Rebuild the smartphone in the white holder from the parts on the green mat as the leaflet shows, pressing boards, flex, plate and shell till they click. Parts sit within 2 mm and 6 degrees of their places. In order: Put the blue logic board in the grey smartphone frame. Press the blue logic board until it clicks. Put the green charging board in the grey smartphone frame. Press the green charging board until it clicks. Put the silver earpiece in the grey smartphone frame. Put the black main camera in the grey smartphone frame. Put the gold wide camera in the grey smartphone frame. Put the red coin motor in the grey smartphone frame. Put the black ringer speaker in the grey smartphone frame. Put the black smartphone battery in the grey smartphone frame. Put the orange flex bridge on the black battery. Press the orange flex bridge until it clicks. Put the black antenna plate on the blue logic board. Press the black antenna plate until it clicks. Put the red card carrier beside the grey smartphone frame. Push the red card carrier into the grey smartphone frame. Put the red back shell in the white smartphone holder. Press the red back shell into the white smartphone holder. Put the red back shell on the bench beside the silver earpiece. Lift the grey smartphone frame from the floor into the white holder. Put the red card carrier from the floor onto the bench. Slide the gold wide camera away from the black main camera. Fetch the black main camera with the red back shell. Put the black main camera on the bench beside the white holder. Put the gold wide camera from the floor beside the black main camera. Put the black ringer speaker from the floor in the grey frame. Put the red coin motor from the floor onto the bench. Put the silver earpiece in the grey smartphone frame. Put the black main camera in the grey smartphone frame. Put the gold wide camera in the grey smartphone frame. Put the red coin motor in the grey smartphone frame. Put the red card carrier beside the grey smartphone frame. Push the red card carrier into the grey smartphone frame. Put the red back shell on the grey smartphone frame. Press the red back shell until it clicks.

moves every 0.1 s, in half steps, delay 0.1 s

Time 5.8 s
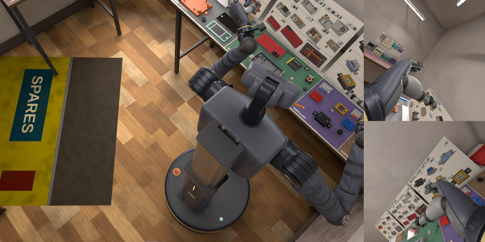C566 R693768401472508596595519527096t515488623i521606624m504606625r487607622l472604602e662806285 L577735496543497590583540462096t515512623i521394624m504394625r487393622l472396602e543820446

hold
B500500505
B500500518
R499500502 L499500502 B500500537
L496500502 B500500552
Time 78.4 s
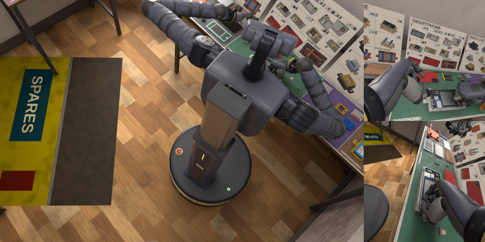C566 R628831457490599488457507590000t517534606i519555608m506543567r490541560l479540554e679807375 L602797501562562452438500421006t518468606i518437608m507457574r490460566l478461560e477758499

hold
hold
hold
R514480493496508507500 L524508491503504505500t500502500i500498499
R531460490494516516500t500499501 L551518481509508511500e556518542
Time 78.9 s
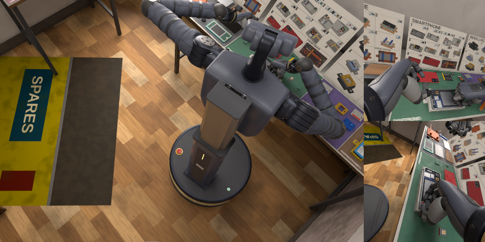C566 R628831457491599488457507590004t517532606i519558609m506543567r490541560l479540554e679807375 L602797501562562452438500421006t518468606i518437608m507457574r490460566l478461560e477758499

R558454479493528529500t500501500i499502499m500500503r500500502l500500502 L576524474514512515500i500499500e587528555
R580458469492536536500t500503500m500500505 L590528470517512517500
R591462463494538540500m500500502r500500503 L594530466518514516500
R591464463496540541500m500500502l500500502 L594530466521514516500
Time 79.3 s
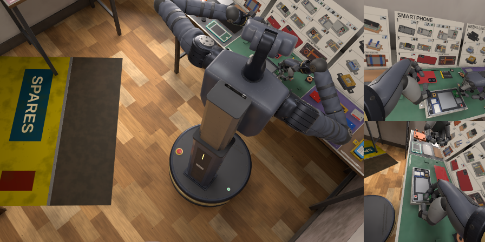C566 R638822453470595487474505596004t517532607i518559608m506543570r490541562l478540556e683803365 L616803496551572453432500426009t518470606i518436608m507457574r490460566l478461560e494764510

R590468462498540541500m500500502r500500502 L591532466521516516500
R590468462501540541500r500500502l500500502 L591532466519516514500e629518520
R588470460505540539500m500500502 L593532464521514513500e625508512
R585470461507538538500m500500502 L593532464522514514500
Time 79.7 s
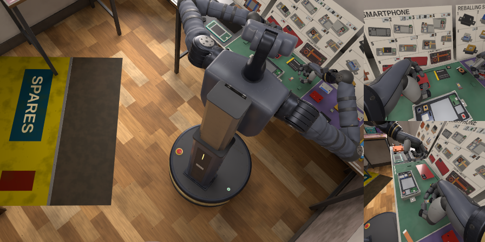C566 R656814445441581500502502600002t517534606i518560608m506543572r490541564l478540558e685797344 L635810489537583459424502435009t518470606i518436608m507457574r490460566l478461560e521770516

R570476466506532532500r500499501 L590532465522516514500
R551482476506524524500l501499501 L591532466522516511500
R528490487505514512500 L591534466523514510500
L590536465523514510500e613498466
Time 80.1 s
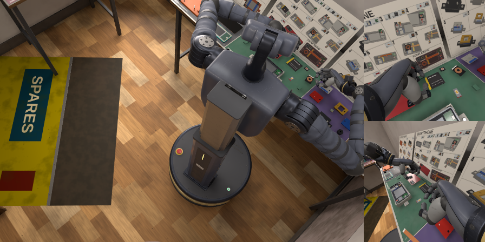C566 R671808439426564520526500597002t517534606i518560608m506543574r490540566l478540559e682791330 L655817482524592470416504445009t518470606i518436608m507457574r490460566l478461560e547772515

R500500500 L584542468523516510500e605498459
L575550470522516509500e589504456
L551554478519512506500
L529548488514508502500
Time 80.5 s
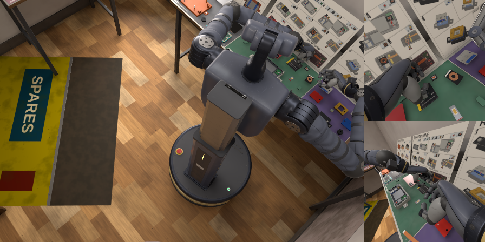C566 R672807438425563522528500596002t517534606i518560608m506543574r490540566l479539559e681791328 L672827475514598483410505456009t518470606i518436608m507457574r490460566l478461560e570772506

L511530496507504501500
hold
hold
hold
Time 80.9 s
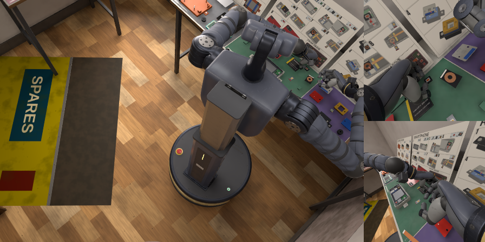C566 R672807438425563522528500596002t517534606i518560608m506543574r490540566l479539559e681791328 L676834474511599489408506460009t518470606i518436608m507457574r490460566l478461560e575774502

L507512498
L514520496501500498500
L516516500
L513504506
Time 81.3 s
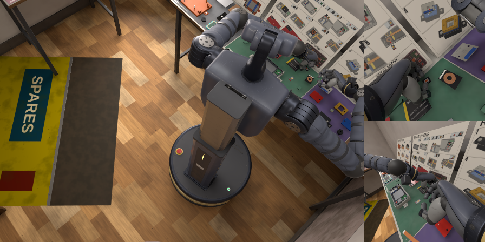C566 R672807438425563522528500596002t517534606i518560608m506543574r490540566l479539559e681791328 L678836473512599490408507460009t518470606i518436608m507457574r490460566l478461560e576776501

L508500507500498500500
L500500503
L494502498
L491504492
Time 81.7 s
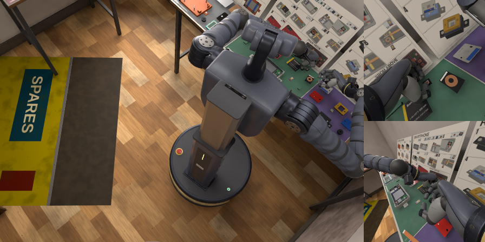C566 R672807438425563522528500596002t517534606i518560608m506543574r490540566l479539559e681791328 L679837474512599490409507460008t518470606i518436608m507457574r490460566l478461560e577776500

L492506493
L497508497
hold
hold
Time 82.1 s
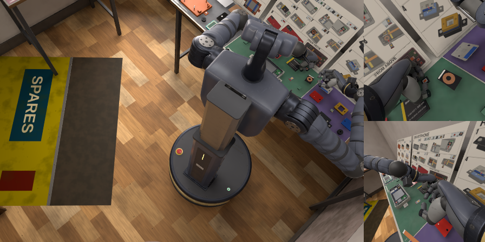C566 R672807438425563522528500596002t517534606i518560608m506543574r490540566l479539559e681791328 L678837473512599490409507459008t518469605i518436608m507457574r490460566l478461560e577777500

hold
L500502500t500496501i501505500
L500500500t500499501i500502499r500500499l501500499
Lt500498500i500503498m500500497r500500497l501500497
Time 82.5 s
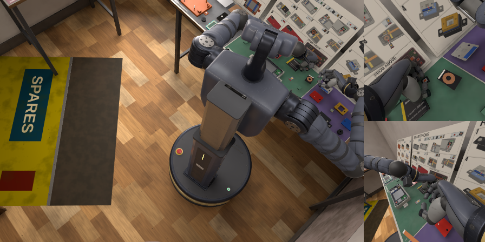C566 R672807438425563522528500596002t517534606i518560608m506543574r490540566l479539559e681791328 L678837473512599490409507459005t518467606i518438608m507457574r490460566l478461560e577777500

Lt500498500i500502499
Lm500500497r500500497l501500497
Lt500499500m500500497r500500497l500500498
Lt500499500i500502500m500500497l500499498
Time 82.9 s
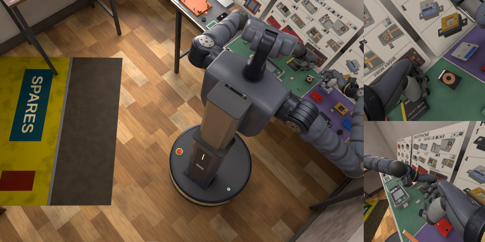C566 R672807438425563522528500596002t517534606i518560608m506543574r490540566l479539559e681791328 L678837473512599490409507459001t518465605i518441607m507457570r490460562l479461556e577777500

Lm500500497r500499498l500499498
Lt500499500
Lt500501501i500499501m499499504r500500504l500500503
Lt499504502i499497501
L499496502t499509503i499494501r500500504l500500503
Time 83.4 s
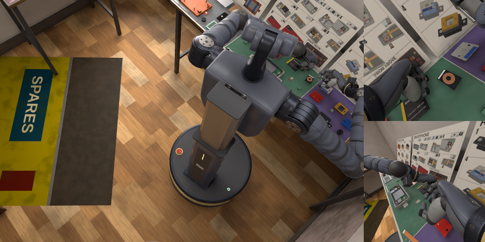C566 R672807438425563522528500596002t517534606i518560608m506543574r490540566l479539559e681791328 L678837473512599490409507459000t518464605i518442607m506456570r490460562l479460556e577777500

L499490502t499509503m500500502r500500502l500500502
L500486500t500504500m500500502r500500502
L500486500t501499499e502484504
L500488500
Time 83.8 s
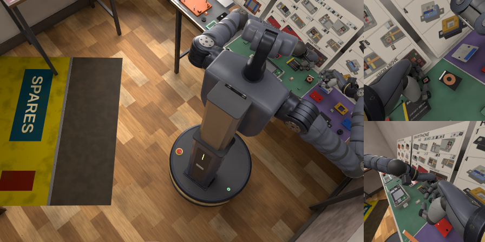C566 R672807438425563522528500596002t517534606i518560608m506543574r490540566l479539559e681791328 L678835473512599490409507459011t517472608i518436608m506456573r490460566l478460559e577776501

L500488500t500499499m500501501
hold
hold
hold
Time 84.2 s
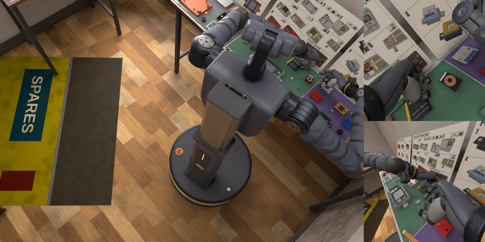C566 R672807438425563522528500596002t517534606i518560608m506543574r490540566l479539559e681791328 L678834473512599490409507459009t517470606i518436608m506457574r490460566l478460559e577774501

L499496502504510501500t500502500i500497500
L500494503510522504500
L500498503512524505500t500502500
L500504503510522504500
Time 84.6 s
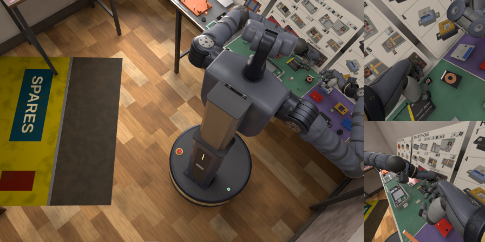C566 R672807438425563522528500596002t517534606i518560608m506543574r490540566l479539559e681791328 L678833474510599494405507469012t517472606i518433608m506457574r490460566l478460559e577772502

hold
hold
L498500499500502500500
hold
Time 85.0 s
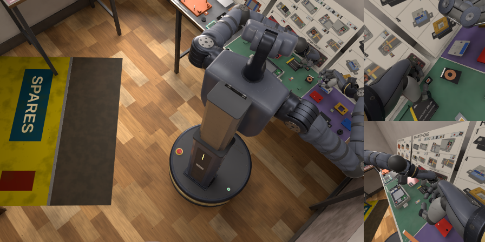C566 R672807438425563522528500596002t517534606i518560608m506543574r490540566l479539559e681791328 L678834474508600496403507477013t517473606i518433608m506457574r490460566l478460559e578771502

L500500500500500500500
L500502500
L507512495
L512520492
L515514498
